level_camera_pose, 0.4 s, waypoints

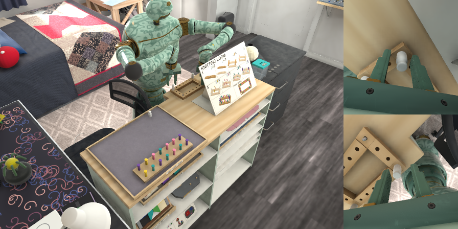R -18 965 1360, 1 100 1, -98 1 -21, 35. L 183 1012 1438, 0 100 0, -11 0 -99, 35. Base. Camera 1050, -1 67 74, 100 2 0
R496741590501600501402501479035 L546753610500600500489500401035 B500500500

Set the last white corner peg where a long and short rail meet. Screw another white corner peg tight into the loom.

R485740572501600500412501453035 L546752610500600501568501427035
